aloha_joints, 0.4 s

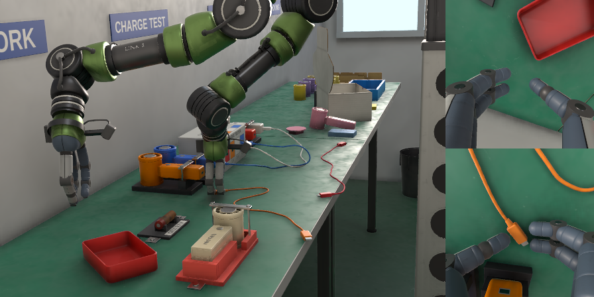R joints -47 22 35 -34 -85 -45, 401 26 806, 1 -4 -100, -23 97 -4, 22, tips 0 -20 129, 12 19 130, -12 19 130. L joints 14 20 60 -40 -86 -80, 536 410 916, -1 -1 -100, -34 94 0, 24, tips 0 21 146, 12 -20 146, -12 -21 147. Torso joints 835. Base. Camera -116 1325 1263, 35 -90 -24, -94 -35 -5
[0.250, 0.350, 1.047, -0.692, -1.507, -1.389, 0.19, 0.000, 0.021, 0.146, 0.012, -0.020, 0.146, -0.012, -0.021, 0.147, -0.822, 0.382, 0.619, -0.595, -1.489, -0.779, 0.17, 0.000, -0.020, 0.129, 0.012, 0.019, 0.130, -0.012, 0.019, 0.130, 0.835, 0.000, 0.000, 0.000]

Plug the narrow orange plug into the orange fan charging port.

[0.250, 0.350, 1.047, -0.692, -1.507, -1.389, 0.19, 0.000, 0.021, 0.146, 0.012, -0.019, 0.147, -0.012, -0.020, 0.147, -0.825, 0.344, 0.670, -0.605, -1.490, -0.804, 0.18, 0.000, -0.020, 0.129, 0.012, 0.020, 0.130, -0.012, 0.019, 0.130, 0.835, 0.000, 0.000, 0.000]
